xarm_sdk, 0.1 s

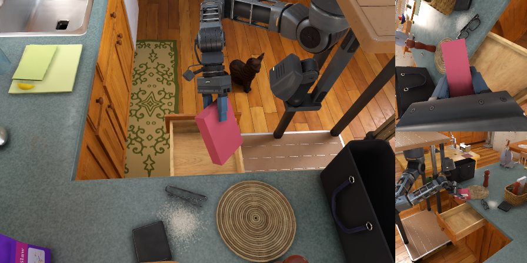R 640 209 1081, -5 71 -70, 66 -50 -56, 43. Camera 745 677 1765, -6 -52 -85, -100 6 3
arm.set_servo_cartesian([639.6, 208.9, 1080.8, -141.5, -26.4, 33.6])
arm.set_gripper_position(393)

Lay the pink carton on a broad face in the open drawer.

arm.set_servo_cartesian([656.2, 177.8, 1065.1, -136.9, -23.4, 24.5])
arm.set_gripper_position(306)
